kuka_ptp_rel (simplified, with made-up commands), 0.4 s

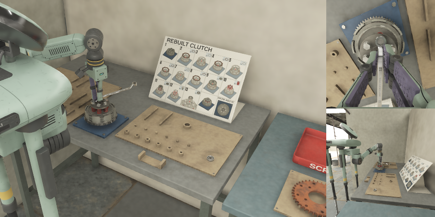R joints -84 107 59 125 61 104 147, 548 100 125, 3 3 -100, 26 96 4, 10. Torso joints 585. Base. Camera -301 -855 856, 68 50 -53, 61 -79 3

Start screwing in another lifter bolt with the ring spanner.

PTP_REL {A1 -1.35, A2 3.08, A3 0.84, A4 -1.72, A5 -1.32, A6 -1.48, A7 -10.07}
GRIP(0.0)
